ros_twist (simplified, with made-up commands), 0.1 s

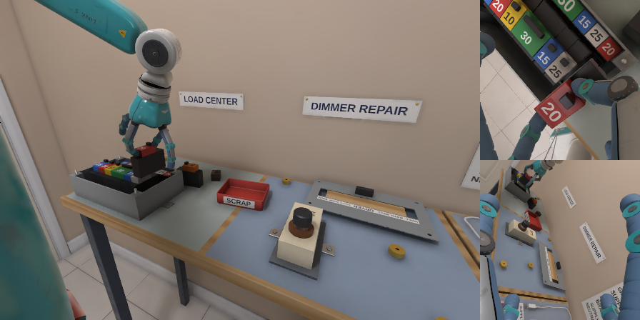R 402 -236 1166, 3 100 -7, 100 -3 5, 126, tips 0 -73 123, 72 0 123, 0 72 123, -72 0 123. L 280 554 997, -15 37 -92, 93 37 0, 33, tips 0 22 121, 74 0 119, 0 -24 122, -78 0 118. Base. Head 48 22. Camera 138 69 1152, 62 69 -37, 74 -67 0

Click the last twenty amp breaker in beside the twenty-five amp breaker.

right_twist: {linear: {x: 0.000, y: 0.000, z: 0.000}, angular: {x: 0.00, y: 0.00, z: 0.00}}
right_gripper: {position: 0.126}
right_thumb: {thumb_x: 0.000, thumb_y: 0.000, thumb_z: 0.000}
right_index: {index_x: 0.000, index_y: 0.000, index_z: 0.000}
right_middle: {middle_x: 0.000, middle_y: 0.000, middle_z: 0.000}
right_ring: {ring_x: 0.000, ring_y: 0.000, ring_z: 0.000}
left_twist: {linear: {x: 0.000, y: 0.012, z: -0.081}, angular: {x: -0.18, y: -0.07, z: 0.00}}
left_gripper: {position: 0.018}
left_thumb: {thumb_x: 0.000, thumb_y: 0.000, thumb_z: 0.000}
left_index: {index_x: 0.000, index_y: 0.000, index_z: 0.000}
left_middle: {middle_x: 0.000, middle_y: 0.000, middle_z: 0.000}
left_ring: {ring_x: 0.000, ring_y: 0.000, ring_z: 0.000}
cmd_vel: {linear: {x: 0.000, y: 0.000}, angular: {z: 0.00}}
head: {pan: 0.00, tilt: 0.00}
